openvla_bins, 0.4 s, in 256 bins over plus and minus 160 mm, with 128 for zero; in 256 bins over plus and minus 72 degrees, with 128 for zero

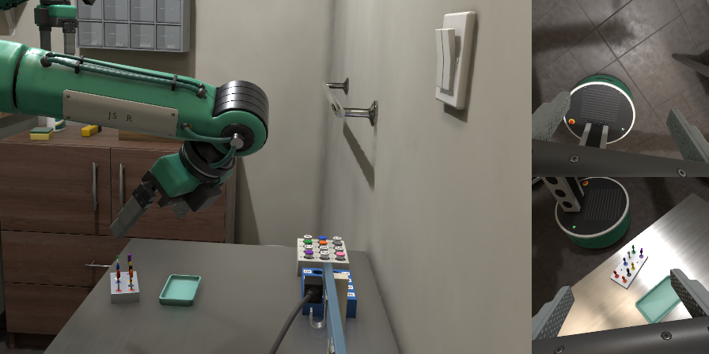R -156 56 841, -60 61 53, 55 -17 82, 110. L -478 -270 1403, -5 97 23, 68 20 -71, 110. Camera 392, 4 -97 -23

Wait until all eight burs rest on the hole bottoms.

129 124 127 128 128 128 255 128 128 128 128 128 128 255
